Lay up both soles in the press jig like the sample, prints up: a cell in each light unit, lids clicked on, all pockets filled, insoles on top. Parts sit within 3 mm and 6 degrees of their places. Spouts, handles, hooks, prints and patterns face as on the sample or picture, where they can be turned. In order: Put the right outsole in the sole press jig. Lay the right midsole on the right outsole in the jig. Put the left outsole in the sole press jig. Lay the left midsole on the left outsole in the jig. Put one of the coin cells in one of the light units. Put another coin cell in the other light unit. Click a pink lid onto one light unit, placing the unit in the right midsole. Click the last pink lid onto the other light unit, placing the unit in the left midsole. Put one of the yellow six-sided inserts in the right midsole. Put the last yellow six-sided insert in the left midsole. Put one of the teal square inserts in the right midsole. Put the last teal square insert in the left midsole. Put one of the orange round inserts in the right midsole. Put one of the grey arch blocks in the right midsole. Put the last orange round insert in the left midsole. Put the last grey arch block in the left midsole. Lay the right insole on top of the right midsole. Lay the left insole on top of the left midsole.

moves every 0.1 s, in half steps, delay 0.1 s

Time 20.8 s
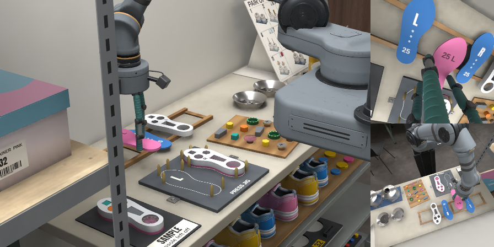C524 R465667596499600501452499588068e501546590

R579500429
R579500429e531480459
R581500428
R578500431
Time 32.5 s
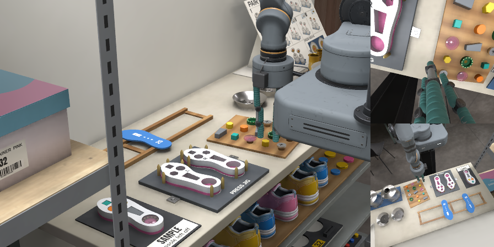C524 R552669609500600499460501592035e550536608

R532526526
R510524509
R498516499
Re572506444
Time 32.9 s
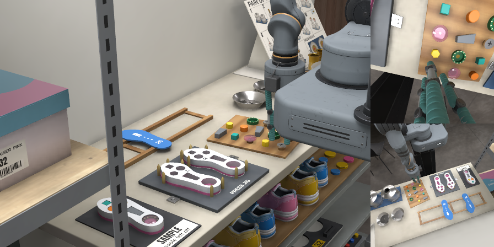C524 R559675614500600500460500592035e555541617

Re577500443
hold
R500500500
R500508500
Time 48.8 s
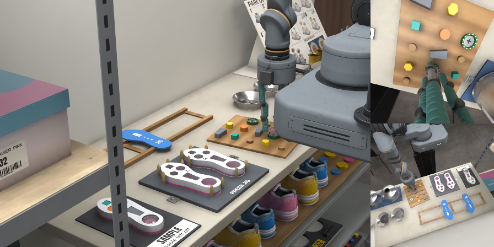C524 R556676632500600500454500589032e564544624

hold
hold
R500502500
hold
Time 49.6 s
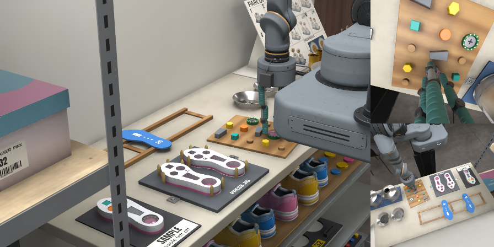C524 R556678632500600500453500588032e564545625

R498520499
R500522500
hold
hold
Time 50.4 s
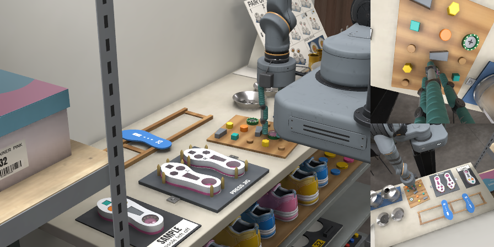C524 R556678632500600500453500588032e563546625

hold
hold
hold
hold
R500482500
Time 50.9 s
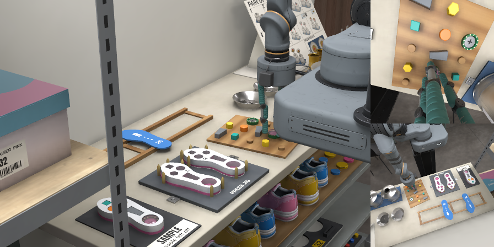C524 R556677632500600500453500588032e564545625

R497464495
R487454480500504500500e513462460
R477456462501510498500e500464448
R476470460501522498500
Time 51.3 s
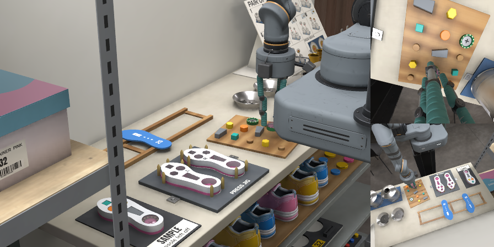C524 R554670630500600500455500590032e566539620

R477486464500532500500
R478498467498538501500
R480500467498538501500
R480500467500538500500
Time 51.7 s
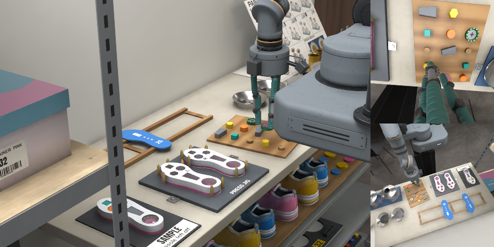C524 R550667622500600500478500598032e563536612

R478498467500538500500
R478500467500538500500
R480500467500538500500
R480500469500538500500
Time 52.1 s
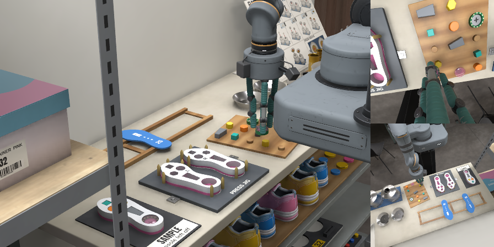C524 R545666614500600500506500600032e558535608

R478500469500538500500
R478500467500538500500
R478500467500538500500
R480500467500540500500
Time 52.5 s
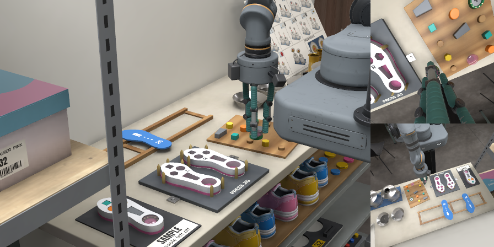C524 R541666607500600500534500594032e554535602

R480502467498540499500
R480500467499538502500
R480500469499538502500
R480500469500538500500e488502476
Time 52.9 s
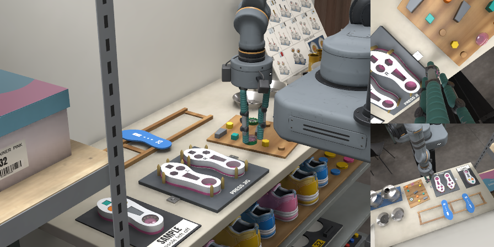C524 R536666600500600500560500580032e551535597

R478500467500538500500e491504473
R478500467500538500500e496502472
R478500467500538500500e486504475
R480500469500538500500e479500479
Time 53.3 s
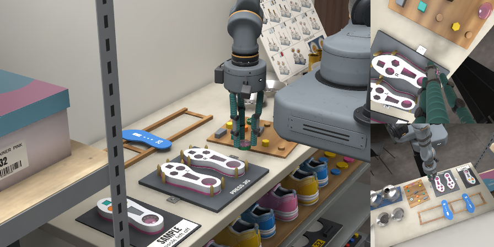C524 R532667593500600500580500560032e549536591

R478502469500536500500e484504477
R474506461500530500500e484510470
R473512457499522502500e477510471
R482518470e481520480
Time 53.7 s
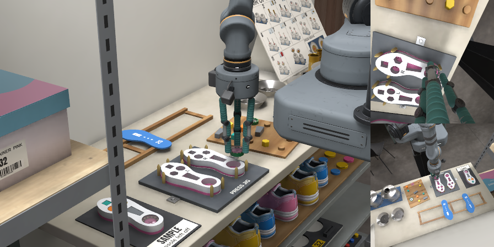C524 R527668585500600500592500538032e545537586

R491522487e486516492
R501514498
hold
R500500500500502500500
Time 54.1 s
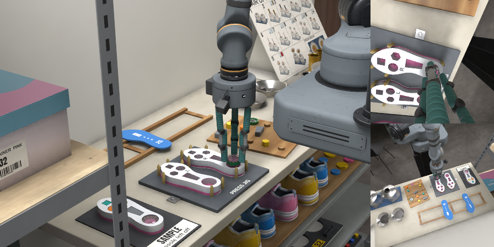C524 R525671583500600500593500536032e541540583

hold
hold
hold
hold
hold
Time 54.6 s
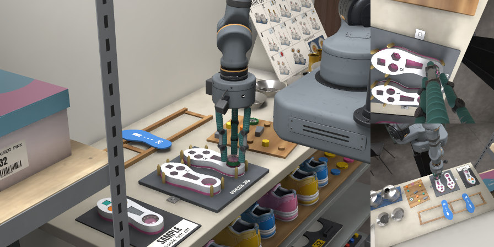C524 R525671583500600500594500535032e541540583

hold
R500504500
R500508500
R498510499
R498510499
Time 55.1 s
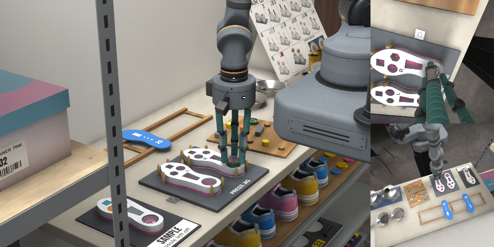C524 R525672582500600500594500535032e540541583

R500510500
R500510500
R500508500
R500504500500500500510
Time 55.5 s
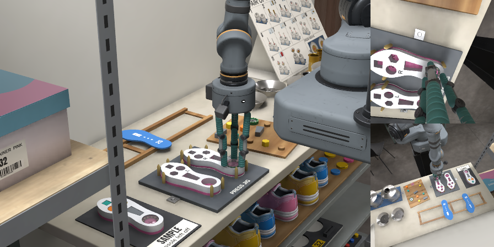C524 R525674582500600500594500535032e539543583

R500500500500500500508
hold
hold
hold
hold
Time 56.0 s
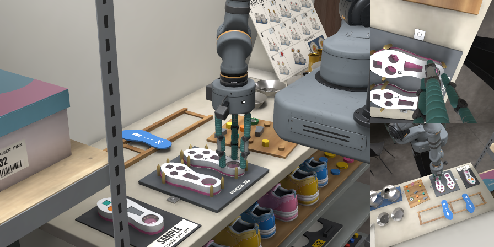C524 R525675582500600500594500535041e539543583

R501486502
R506474508500500500504
R527472529
R552480552500498500500
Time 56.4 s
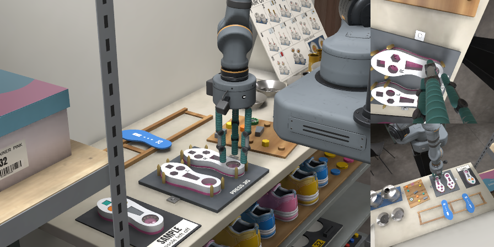C524 R526671584500600500594500535044e541541583

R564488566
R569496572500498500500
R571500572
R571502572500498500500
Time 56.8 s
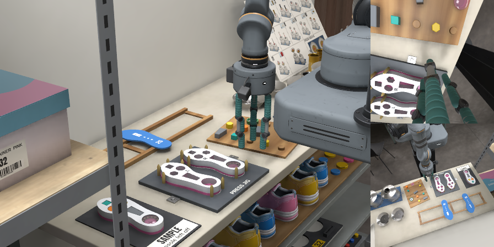C524 R539669598499600500593501537045e550537594

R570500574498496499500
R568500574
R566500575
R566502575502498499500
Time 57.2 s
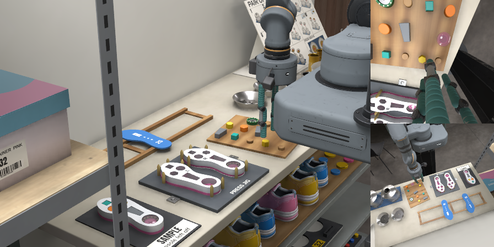C524 R555669614499600499592501538045e557536610

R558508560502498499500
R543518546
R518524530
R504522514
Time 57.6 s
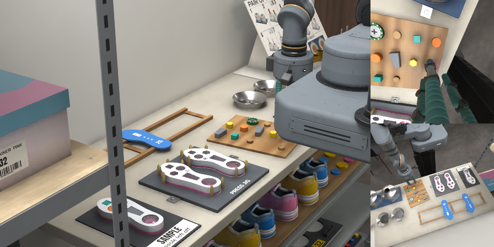C524 R566672626499600499592501539045e570539621

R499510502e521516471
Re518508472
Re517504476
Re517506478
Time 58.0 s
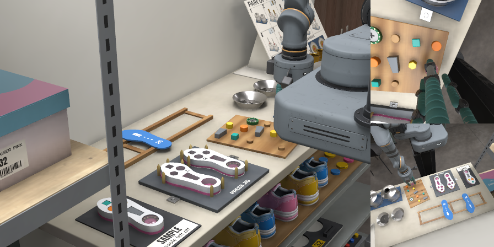C524 R566674626500600500592500539045e572542621

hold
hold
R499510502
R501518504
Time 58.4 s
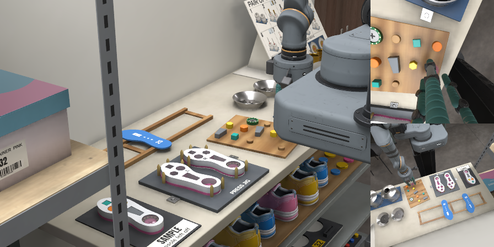C524 R566675627500600500592500539045e572542621

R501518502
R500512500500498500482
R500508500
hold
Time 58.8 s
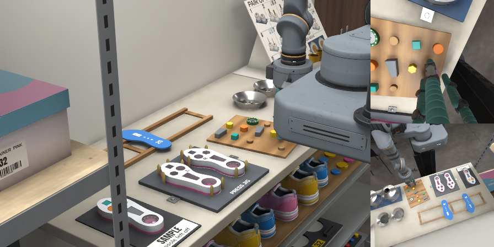C524 R566678627500600499592500540042e572545621

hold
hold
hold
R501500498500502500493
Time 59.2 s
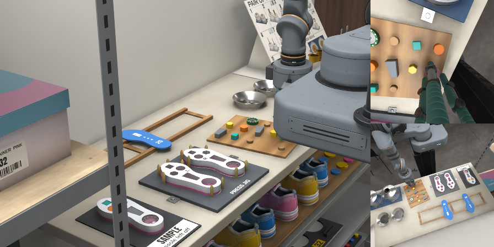C524 R566678627500600500592500540033e572546621

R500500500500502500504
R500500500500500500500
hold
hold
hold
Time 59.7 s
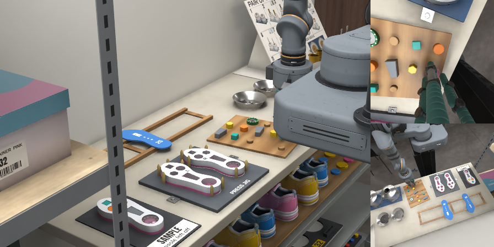C524 R566678627500600500592500539032e572546621

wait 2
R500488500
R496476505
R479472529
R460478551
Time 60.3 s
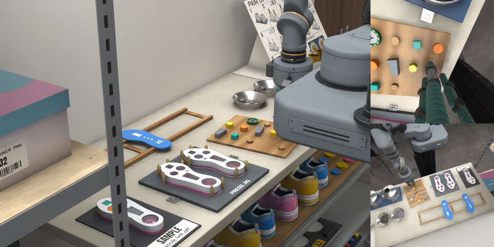C524 R566676628500600500592500539032e572543622

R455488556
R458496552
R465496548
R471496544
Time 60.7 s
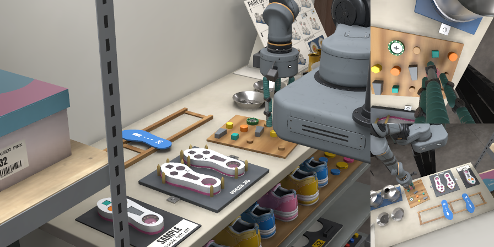C524 R558673638500600499592500539032e562540632

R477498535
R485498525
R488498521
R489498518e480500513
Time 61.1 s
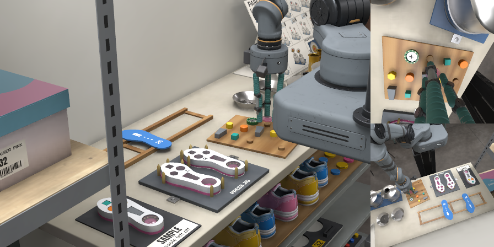C524 R553673645500600499592500540032e557540637

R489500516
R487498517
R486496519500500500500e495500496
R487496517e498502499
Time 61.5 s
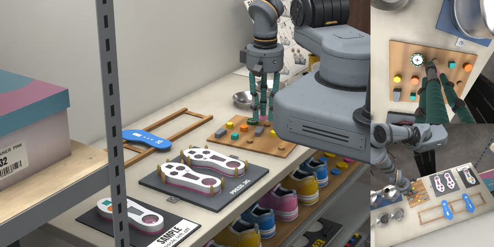C524 R550673648501600500592499540032e554541639

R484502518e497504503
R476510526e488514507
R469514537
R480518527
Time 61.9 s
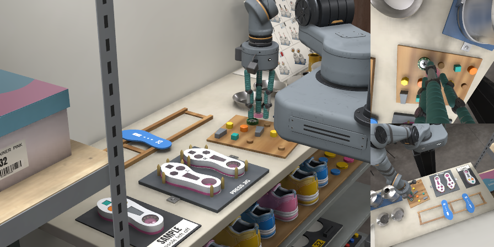C524 R547673653500600499592500539032e552542640

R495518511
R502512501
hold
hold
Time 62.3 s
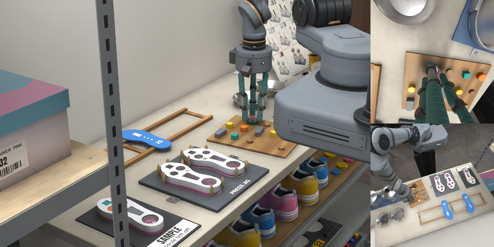C524 R544677656500600500592500539032e550546642

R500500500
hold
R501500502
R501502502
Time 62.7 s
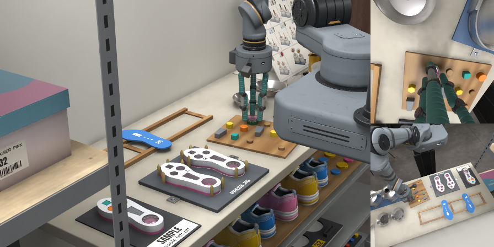C524 R544677656500600500592500540032e550546642

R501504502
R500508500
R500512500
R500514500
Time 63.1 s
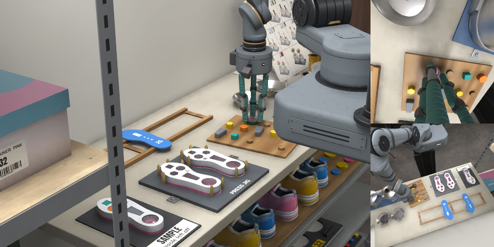C524 R544678656500600500592500539032e550547642

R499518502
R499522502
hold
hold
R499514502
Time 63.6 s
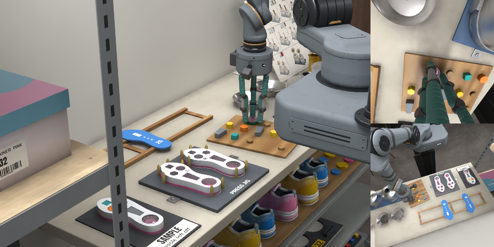C524 R544678656500600500592500539032e550547643

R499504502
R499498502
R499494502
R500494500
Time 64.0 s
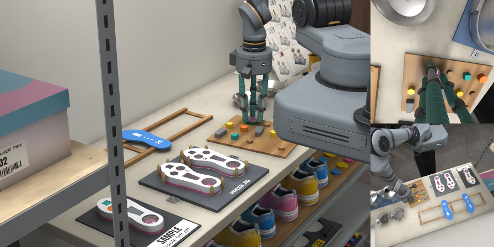C524 R544678657500600500592500539032e550547642

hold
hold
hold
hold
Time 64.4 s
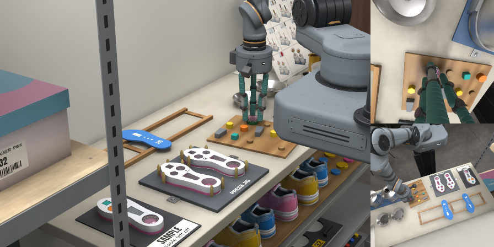C524 R544677656500600500592500539032e551546642

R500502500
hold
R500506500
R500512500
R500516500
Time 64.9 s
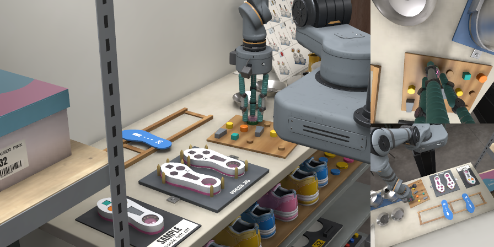C524 R544678656500600500592500539032e550547642

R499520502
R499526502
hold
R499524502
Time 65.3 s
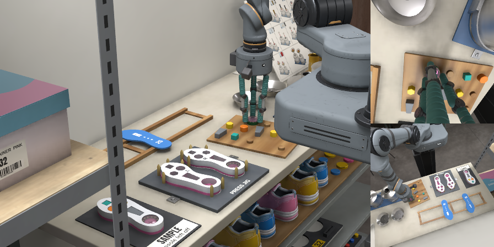C524 R544678656500600500592500539032e550547643

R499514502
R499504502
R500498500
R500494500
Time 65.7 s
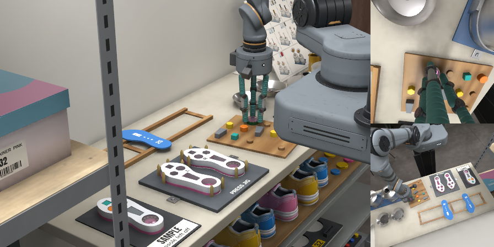C524 R544678656500600500592500539032e550547642

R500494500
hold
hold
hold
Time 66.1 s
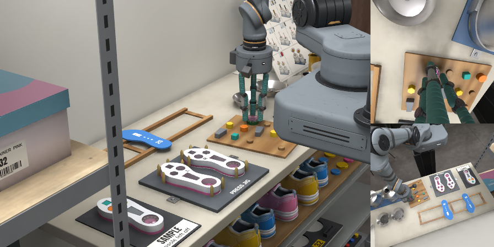C524 R544677656500600500592500539032e551546642

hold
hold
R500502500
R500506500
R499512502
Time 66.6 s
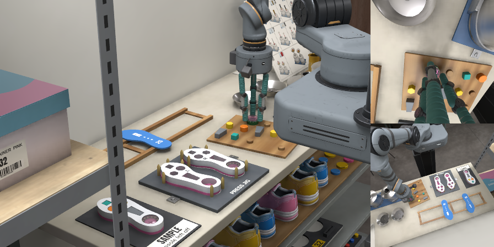C524 R544677656500600500592500539032e551546642

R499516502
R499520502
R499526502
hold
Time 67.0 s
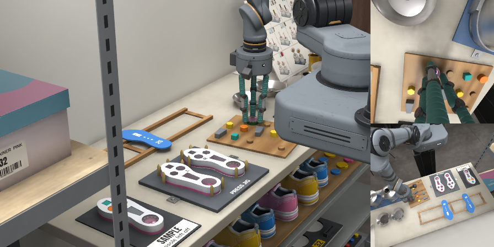C524 R544678656500600500592500539032e550547643

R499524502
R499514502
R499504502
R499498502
